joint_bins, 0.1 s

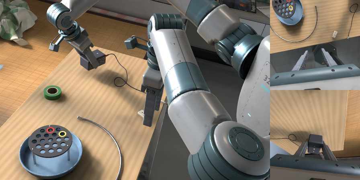R joints -38 116 13 96 107 -92 -5, 395 -629 56, -48 -15 -86, 30 -95 -1, 55. L joints 101 -9 -80 99 -76 97 -118, 395 -183 170, -2 2 -100, -75 -66 0, 60. Torso joints 586. Camera 793 316 755, -43 -65 -63, -88 47 12

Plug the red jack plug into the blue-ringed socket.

123 129 128 127 125 132 126 89 128 128 128 128 128 128 128 119 128
